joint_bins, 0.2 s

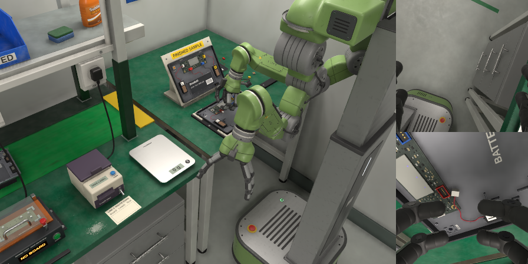R joints -33 -15 53 71 149 117 22, 436 79 817, 12 25 -96, -90 44 0, 31, tips 18 -23 130, 18 23 130, -18 23 131, -18 -23 130. L joints 94 -37 58 119 107 163 -146, 58 508 967, -3 38 -93, 93 34 11, 126, tips 18 74 147, 18 -74 147, -18 -74 147, -18 74 147. Torso joints 681. Base. Camera -350 1060 1746, 52 -55 -65, -71 -71 3

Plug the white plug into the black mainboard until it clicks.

129 129 124 129 132 122 135 47 128 132 128 128 124 128 128 124 128 128 131 128 128 128 128 128 128 128 128 255 128 128 128 128 128 128 128 128 128 128 128 128 128 128 128 128
